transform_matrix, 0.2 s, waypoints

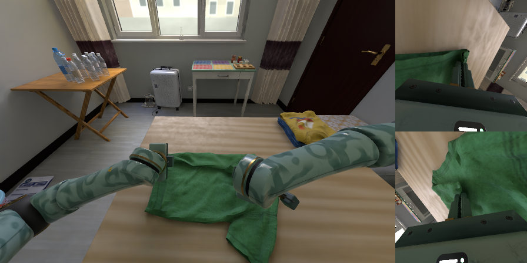R 480 -160 36, 53 -24 -81, -74 32 -58, 4. L 562 120 29, 71 0 -71, 71 0 71, 4. Base. Head 0 39. Camera 237 0 423, 78 0 -63, 0 -100 0
right matrix: -0.403 -0.744 0.533 0.480 -0.915 0.324 -0.240 -0.160 0.006 -0.584 -0.812 0.036; gripper: 0.004
left matrix: -0.004 0.709 0.706 0.562 1.000 0.004 0.001 0.120 -0.002 0.706 -0.709 0.029; gripper: 0.004
base: 0.000 0.000 0.000
head: -0.001 0.680

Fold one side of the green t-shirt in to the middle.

right matrix: -0.402 -0.745 0.532 0.481 -0.916 0.324 -0.238 -0.160 0.005 -0.583 -0.813 0.036; gripper: 0.034
left gripper: 0.034
